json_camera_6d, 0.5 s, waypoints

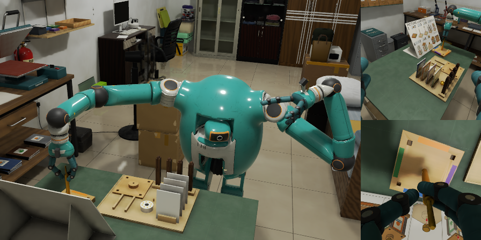R -432 208 1309, -3 92 40, 100 4 0, 6, tips 0 -11 145, 12 4 143, -12 20 147. L 342 -34 1250, -91 36 -20, -35 -41 84, 126, tips 0 75 145, 12 -74 147, -12 -74 147. Base. Camera 873, 4 -91 -40
{"right": {"position": [-0.432, 0.208, 1.309], "rotation": [0.018, -0.395, 0.918, 0.999, 0.039, -0.003], "gripper": 0.006, "thumb": [0.000, -0.011, 0.145], "index": [0.012, 0.004, 0.143], "middle": [-0.012, 0.020, 0.147]}, "left": {"position": [0.342, -0.034, 1.250], "rotation": [-0.226, -0.835, -0.501, -0.347, -0.412, 0.843], "gripper": 0.126, "thumb": [0.000, 0.075, 0.145], "index": [0.012, -0.074, 0.147], "middle": [-0.012, -0.074, 0.147]}, "base": [0.000, 0.000, 0.000]}

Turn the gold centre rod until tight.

{"right": {"position": [-0.431, 0.209, 1.307], "rotation": [0.004, -0.348, 0.938, 0.999, 0.036, 0.009], "gripper": 0.021, "thumb": [0.000, -0.019, 0.145], "index": [0.012, 0.021, 0.147], "middle": [-0.012, 0.018, 0.147]}, "left": {"position": [0.342, -0.034, 1.250], "rotation": [-0.226, -0.835, -0.501, -0.347, -0.412, 0.843], "gripper": 0.126, "thumb": [0.000, 0.075, 0.145], "index": [0.012, -0.074, 0.147], "middle": [-0.012, -0.074, 0.147]}, "base": [0.000, 0.000, 0.000]}
